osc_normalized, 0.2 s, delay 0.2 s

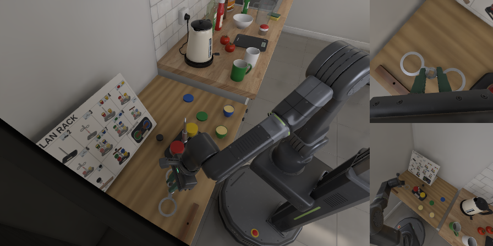R 283 536 94, 18 41 -90, 92 -40 0, 21. Camera 76 671 757, 45 -42 -78, -67 -74 2

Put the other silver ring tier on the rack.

[0.049, -0.169, 0.244, -0.001, 0.003, -0.108, 1.00]
